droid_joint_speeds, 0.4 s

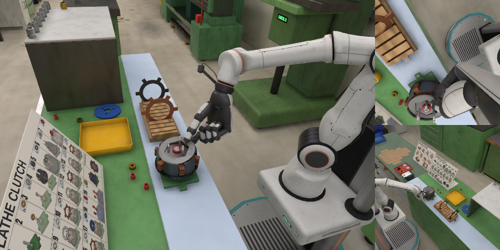R joints 39 -18 128 9 77 87, 476 -135 944, 82 39 -41, -42 -6 -90, 0, tips 21 54 176, 23 76 178, 9 64 90, -15 61 79, -32 59 73. Torso joints 338. Base. Camera 710 506 1498, -27 -77 -59, -95 30 4

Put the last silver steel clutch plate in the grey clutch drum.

[0.05, -0.02, 0.00, -0.02, 0.04, -0.05, 0.96, 0.002, -0.015, 0.001, -0.003, 0.021, -0.001, 0.000, 0.001, 0.016, -0.001, -0.005, 0.013, -0.002, -0.004, 0.008, 0.000, 0.000, 0.000, 0.000]
